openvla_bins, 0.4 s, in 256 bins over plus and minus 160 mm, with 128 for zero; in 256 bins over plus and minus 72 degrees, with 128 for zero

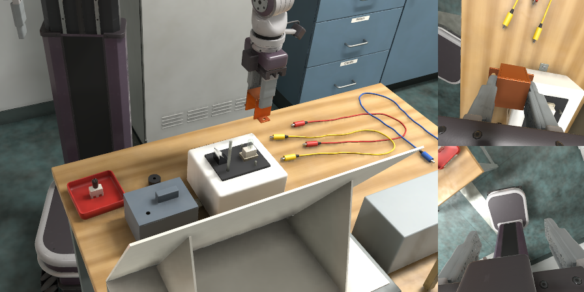R -441 -228 984, -7 76 65, -99 0 -10, 94. L 88 -109 1089, -6 77 64, 45 59 -67, 40. Camera 777, 7 -76 -64

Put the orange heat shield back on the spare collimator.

128 128 128 128 128 128 255 118 154 65 128 128 128 95
